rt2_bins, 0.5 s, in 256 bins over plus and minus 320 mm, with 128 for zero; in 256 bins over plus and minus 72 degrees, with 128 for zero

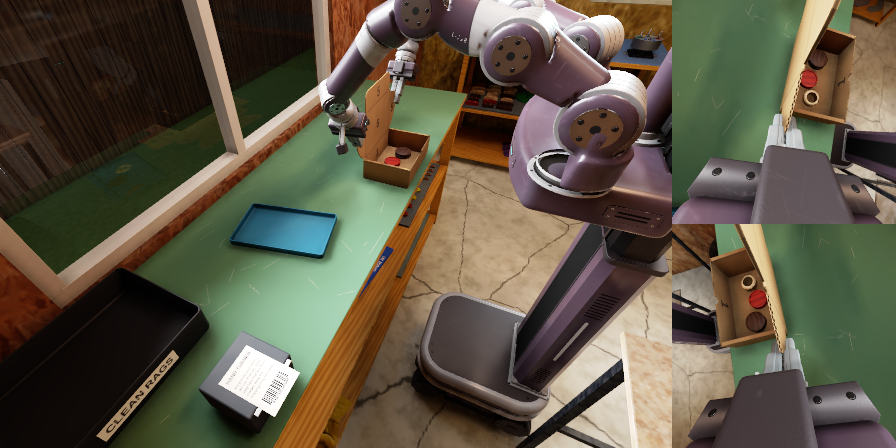R 543 -337 156, 1 59 -81, 100 -7 -4, 6. L 546 -15 159, -2 -59 -81, -100 -5 5, 6. Base. Camera 203 791 648, 34 -65 -68, -90 -44 -4

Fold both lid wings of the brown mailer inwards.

0 117 133 129 126 128 73 242 117 124 129 130 126 184 241 128 128 128
